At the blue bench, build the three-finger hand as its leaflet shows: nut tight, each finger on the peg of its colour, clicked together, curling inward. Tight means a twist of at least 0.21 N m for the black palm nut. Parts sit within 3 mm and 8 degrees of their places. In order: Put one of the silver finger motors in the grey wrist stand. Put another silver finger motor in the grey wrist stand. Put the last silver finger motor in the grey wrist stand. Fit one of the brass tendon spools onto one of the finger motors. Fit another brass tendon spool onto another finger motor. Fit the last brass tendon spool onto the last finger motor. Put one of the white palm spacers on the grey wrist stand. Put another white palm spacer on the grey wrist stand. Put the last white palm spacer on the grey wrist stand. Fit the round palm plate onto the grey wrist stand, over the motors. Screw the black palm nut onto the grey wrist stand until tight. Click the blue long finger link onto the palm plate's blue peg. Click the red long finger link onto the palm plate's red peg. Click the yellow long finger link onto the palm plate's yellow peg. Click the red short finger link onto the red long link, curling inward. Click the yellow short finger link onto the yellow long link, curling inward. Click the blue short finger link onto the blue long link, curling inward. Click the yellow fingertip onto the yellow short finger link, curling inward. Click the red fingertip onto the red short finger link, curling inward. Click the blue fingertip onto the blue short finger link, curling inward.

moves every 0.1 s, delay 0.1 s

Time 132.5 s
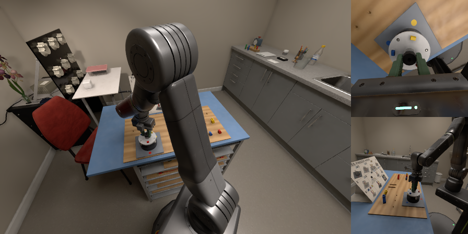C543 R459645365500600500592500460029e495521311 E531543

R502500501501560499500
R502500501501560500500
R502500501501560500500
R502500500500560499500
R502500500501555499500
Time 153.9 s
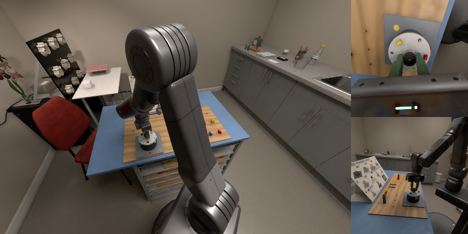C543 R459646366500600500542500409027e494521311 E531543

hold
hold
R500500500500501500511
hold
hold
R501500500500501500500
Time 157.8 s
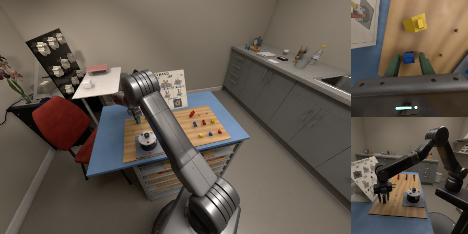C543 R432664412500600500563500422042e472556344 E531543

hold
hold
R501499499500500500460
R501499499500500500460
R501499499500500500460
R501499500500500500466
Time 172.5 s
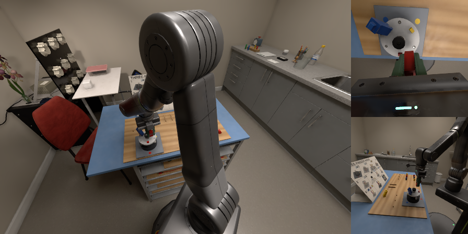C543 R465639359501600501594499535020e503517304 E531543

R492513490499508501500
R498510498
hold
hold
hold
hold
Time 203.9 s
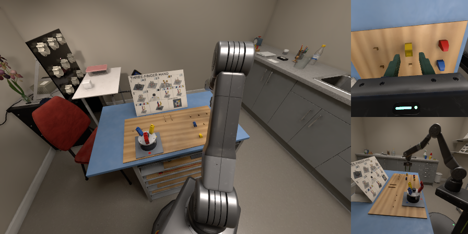C543 R567651413500600500525500403042e541535346 E531543

hold
R500509499
R500520500
R501527501
R500528500
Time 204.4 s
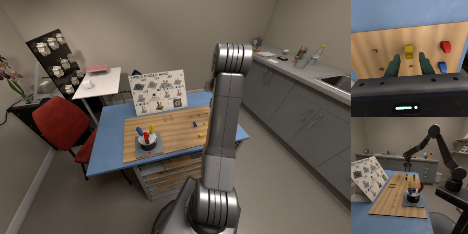C543 R567656414500600500525500403042e541537349 E531543

R500523498
R500516498
R500508498
R500502499
hold
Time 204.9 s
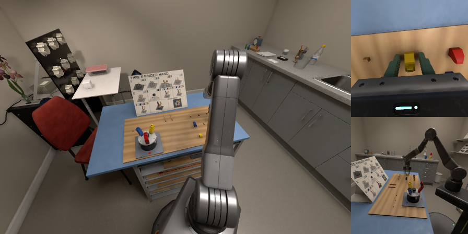C543 R567667414500600500525500403042e542542354 E531543

R500498499501499500460
R500499499500499500460
R500499499500500500460
R500499499500500500473
R500499499
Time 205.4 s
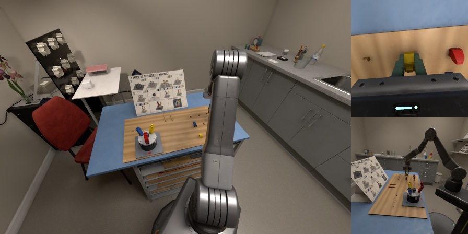C543 R567666414500600500525500403020e542542354 E531543

hold
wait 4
R498484498
R493469496500499500500
R477465490500496500500
R461471485500494500500
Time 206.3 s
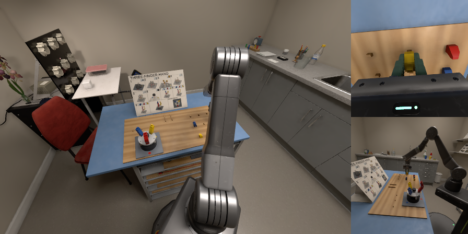C543 R566660413500600500526500403020e540538350 E531543

R452477482500492500500
R450481480500491500500
R449484480500490500500
R448484480500489501500
R449484480500488501500
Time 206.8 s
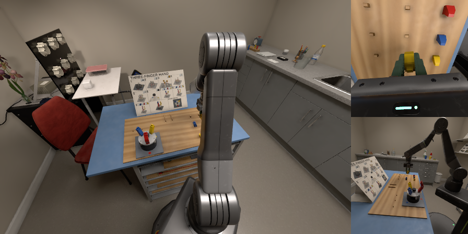C543 R542648404501600500540500408020e528527337 E531543

R449484480499488500500
R449484480499488500500
R448484480500488501500
R449484480500488501500
R449484480500488501500
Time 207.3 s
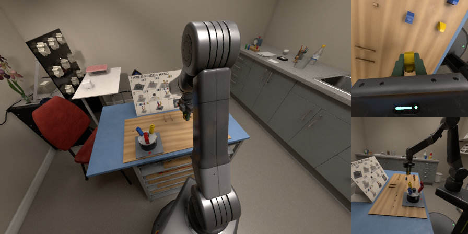C543 R514640394501600500560500420020e517521324 E531543

R449484480500488501500
R449484480499488500500
R449484481499489500500
R449485481500490501500
R451487481500491501500
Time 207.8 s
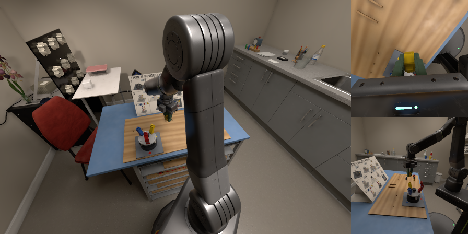C543 R486632384501600500576499435020e509518313 E531543

R455491483500492501500
R468500488500495501500
R482508493500497501500
R493507497
hold
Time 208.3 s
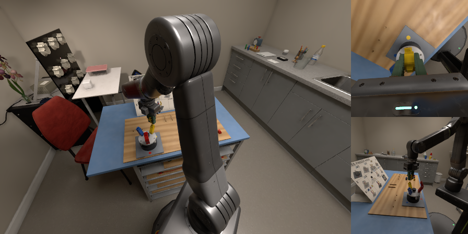C543 R466630377500600500583500444020e503518310 E531543

R501500499500500500500
hold
R501499500
hold
R501501500500499500500
R501503500
R501504500
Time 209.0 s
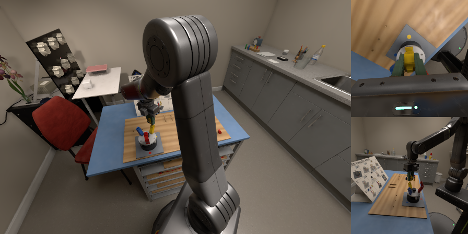C543 R466631376500600500584500445020e502519310 E531543

R501504500
R501505500
R501505499
R501504499
R501504499
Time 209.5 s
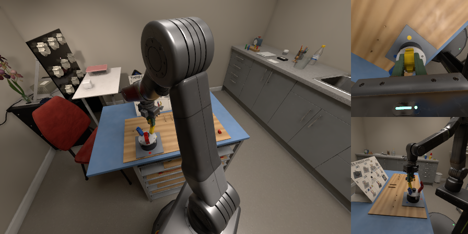C543 R466633377500600500584500445020e501519311 E531543

R501505500
R501505500
R501505499
R501506499
R501508499
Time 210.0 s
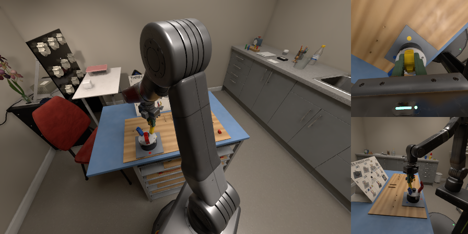C543 R466635377500600500584500445020e500520312 E531543

R501510499
R500510499
hold
hold
R500506499
R500502499
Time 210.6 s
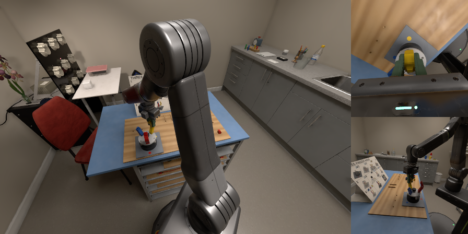C543 R466636377500600501584500445020e500520313 E531543

R501499499
R501497499
hold
hold
R501499499500500500500
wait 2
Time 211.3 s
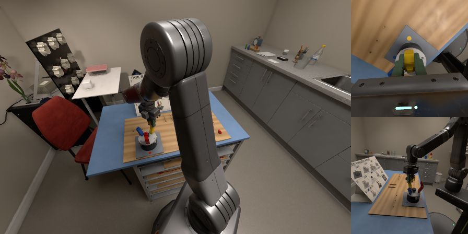C543 R466635376500600500584500445020e501520312 E531543

hold
hold
hold
hold
hold
R501499499500500500511
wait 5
R501497500
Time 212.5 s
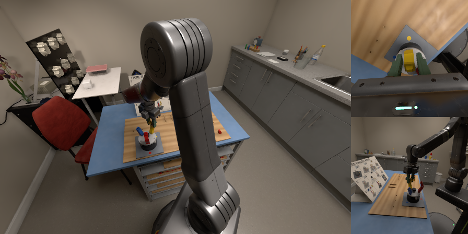C543 R466635376500600500584500445031e501520312 E531543

R500482500
R502468501500500500511
R512464504500502500500
R523472508500505500500
R535492513500508500500
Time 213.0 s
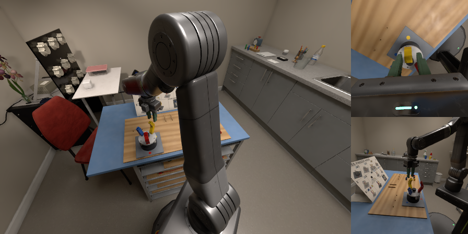C543 R469623378500600500583500444031e505517308 E531543

R544512517500511500500
R548522519500513500500
R548523519500514500500
R547523519500515499500
R547523518500515499500
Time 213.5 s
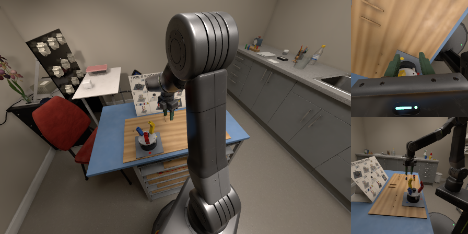C543 R492630387500600500568500427042e511518314 E531543

R547523518500515500500
R548522519501516500500
R548522519501516499500
R547522518500515499500
R544521517500513500500
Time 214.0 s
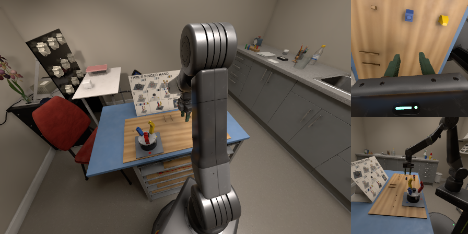C543 R517643398500600500544500410042e517522327 E531543

R540519515501512500500
R532515512501511499500
R522510508500508499500
R511504503500504500500
hold
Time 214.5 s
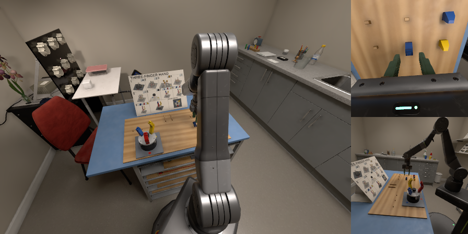C543 R534651405500600499526499404042e524529338 E531543

hold
hold
R501509499
R502520500501501500500
R501527500
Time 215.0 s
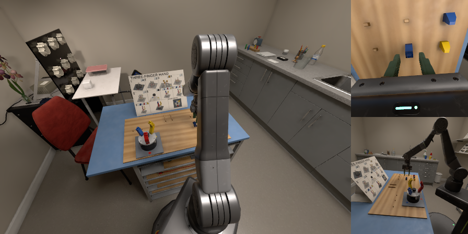C543 R535654405500600500526500403042e525529340 E531543

R500528499
R500523498
R501516498
R501507498
R500501499500500500500
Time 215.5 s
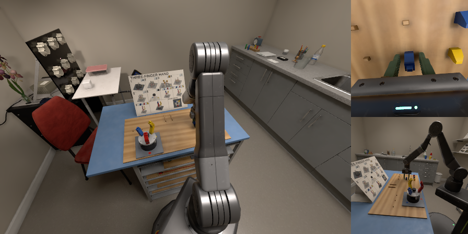C543 R535666405500600500525500403042e524535347 E531543

hold
R500499499500500500460
R501499498500500500460
R501499499500500500460
R500499499
R500499499500500500460
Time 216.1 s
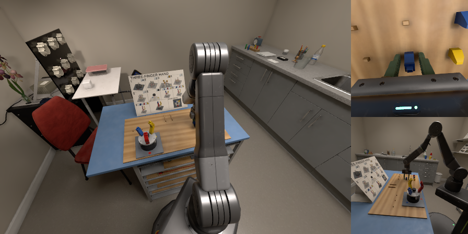C543 R535666405500600500525500403029e524536348 E531543

hold
hold
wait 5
R499485498500498500500
R495472497500496500500
R484465492501489500500
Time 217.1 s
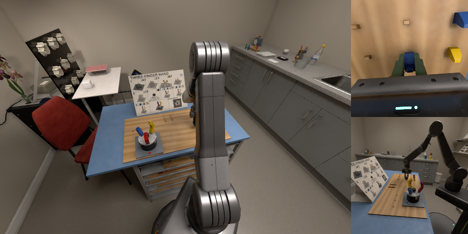C543 R534662405500600500527500404020e524535346 E531543

R473466488500482500500
R464470486500477500500
R461475485500474500500
R460477483500471500500
R459477483500469500500
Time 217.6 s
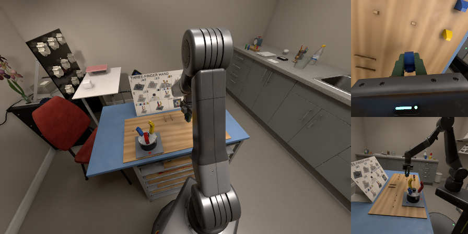C543 R518647399501600500561500421020e518525332 E531543

R459478483499467500500
R459478483499465501500
R460477484499464501500
R460477484500464500500
R459478484500463500500
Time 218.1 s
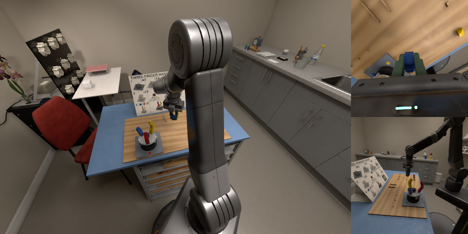C543 R496635390501600500596499474020e512520320 E531543

R459478484500463501500
R460478484499464501500
R460479483499464500500
R458482483500465500500
R457486483500467500500
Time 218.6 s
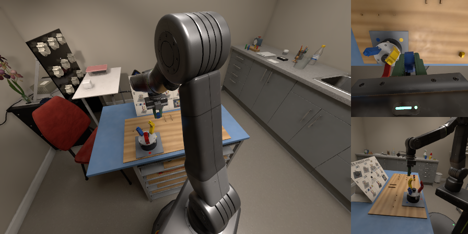C543 R473624382501600500591499541020e507517310 E531543

R456495483499469500500
R457504483499471501500
R461512484500474501500
R468516487500478501500
R480518492500484500500
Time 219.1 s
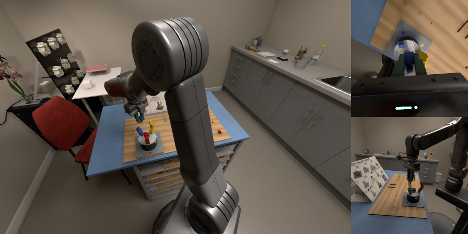C543 R451625373501600500557499582020e499519308 E531543

R491516496500490500500
R498509498500495501500
hold
R502500500
hold
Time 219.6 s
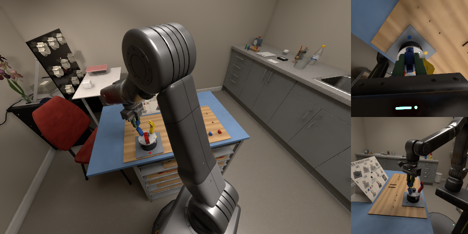C543 R447630371500600500546500589020e494521309 E531543

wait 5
R501501500
R502503500500499500500
R502504500
R502504500
R501505499
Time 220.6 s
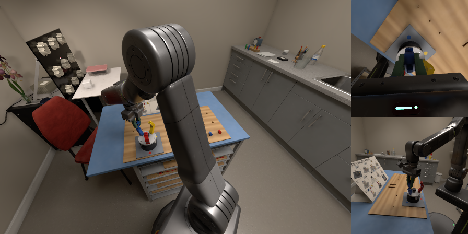C543 R447632372500600500545500589020e493521310 E531543

R501505499
R501504499
R501504500
R501505500
R501505500
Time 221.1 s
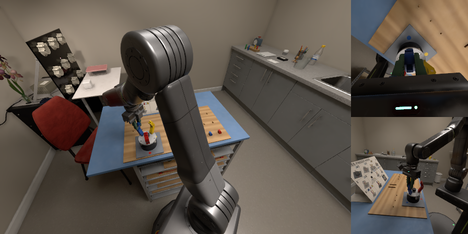C543 R447634372500600500545500589020e492522311 E531543

R501504500
R501506500
R501508500
R501510500
R501511500500500500500
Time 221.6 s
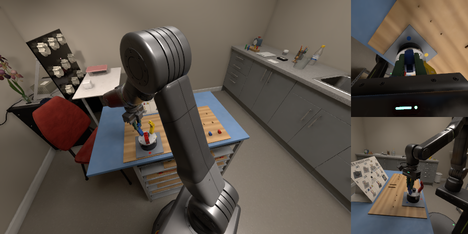C543 R447635372500600501545499589020e492523312 E531543

hold
hold
R501506500
R501502500
R501499500
R501497500
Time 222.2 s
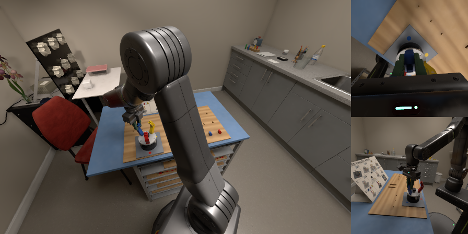C543 R447635372500600500545500589020e492522311 E531543

hold
hold
R501499499
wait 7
R501499500500500500510
hold
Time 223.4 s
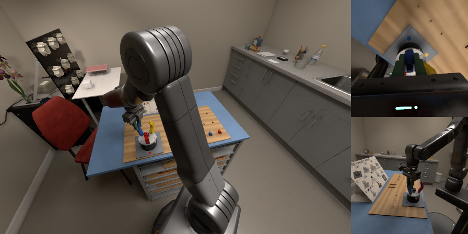C543 R447635371500600501545499589020e492522311 E531543

hold
hold
R501496499
R501483499
R503469500500499500512
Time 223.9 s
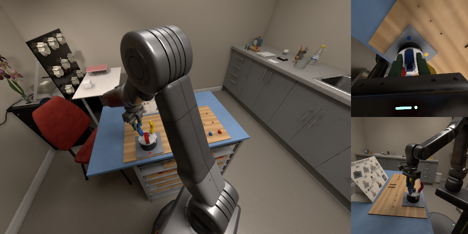C543 R447634371500600501545499589030e492522311 E531543

R514463502500498500500
R527467503500496500500
R541482504500494500500
R550498504500493500500
R553508505500491500500
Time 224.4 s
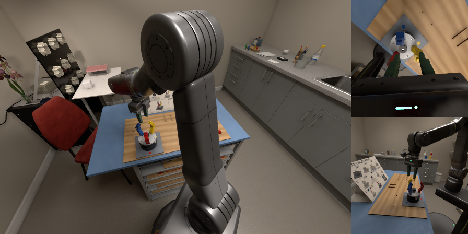C543 R460620373500600501539499592042e503517305 E531543

R553511505500490500500
R553515505500489499500
R552518505500489499500
R550521504500488499500
R549523504500488500500
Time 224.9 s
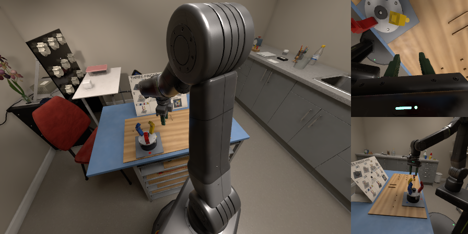C543 R488628376500600501520500598042e513515305 E531543

R549524504500488500500
R549524505500488499500
R548524505500488499500
R548524504500488499500
R549524504500489500500
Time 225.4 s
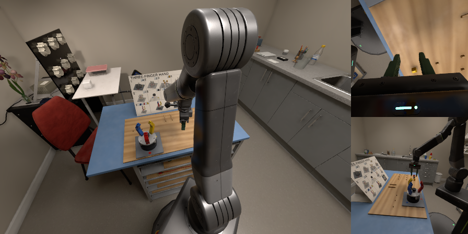C543 R514641379500600500497500600042e518516313 E531543

R548524504500489500500
R546523504501490499500
R541521503501491499500
R532516502500492500500
R522511502500494500500
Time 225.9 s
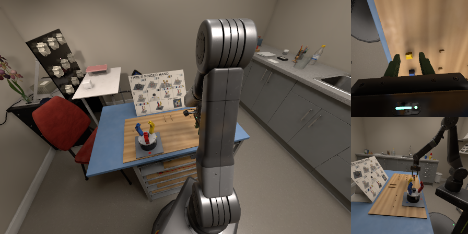C543 R537653381499600500479500598042e525521325 E531543

R511505501
R504500500501499499500
R500499499
hold
R500503499
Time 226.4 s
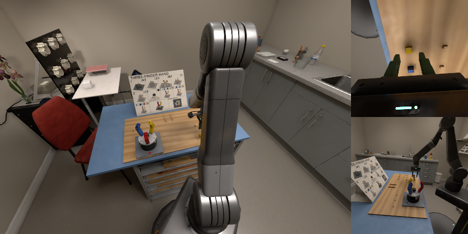C543 R541655382500600500475500597042e528522328 E531543

R501514499500499500500
R502525498
R501526498
R500520499
R500511499
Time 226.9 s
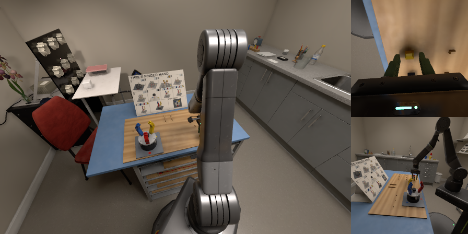C543 R542665381500600500474500596042e528526335 E531543

hold
hold
R500499499500500500460
R500499499500500500460
R500499499500500500460
R500499499500500500464
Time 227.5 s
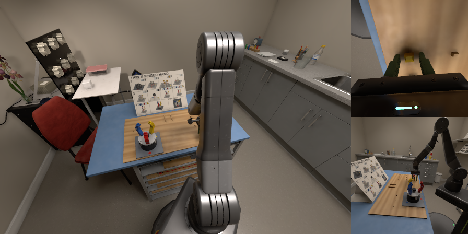C543 R542667381500600500474500596036e527528338 E531543

hold
hold
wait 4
R499485499500499500500
R494470499500498500500
R479462497500495500500
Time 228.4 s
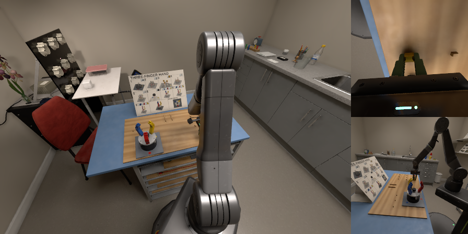C543 R542665381500600500473500596020e527527336 E531543

R465463496500492500500
R455467495500489500500
R451472495500488500500
R450474495500487501500
R450474495500485501500
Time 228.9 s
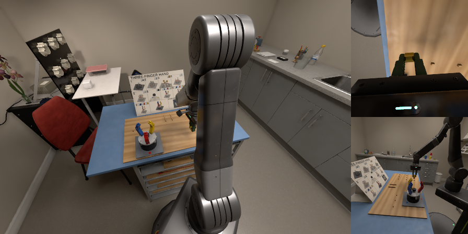C543 R523647380501600500459500591020e520518319 E531543

R450474495500485501500
R450475496499485501500
R450475496499485501500
R450475495500485500500
R451474495500485500500
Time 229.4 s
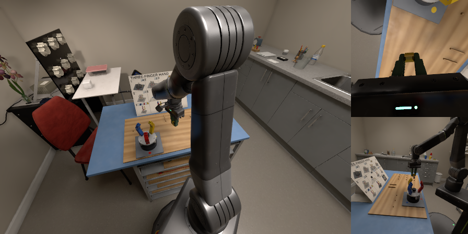C543 R496633378500600500435500576020e514515309 E531543

R451474495500486501500
R452477496500488501500
R456482496500490501500
R469494497499492501500
R482504498499495501500
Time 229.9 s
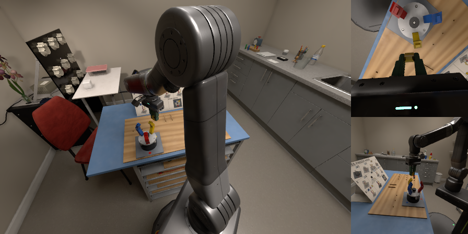C543 R470621375501600500419500559020e508515305 E531543

R493506499
R498501500
hold
hold
R501500500
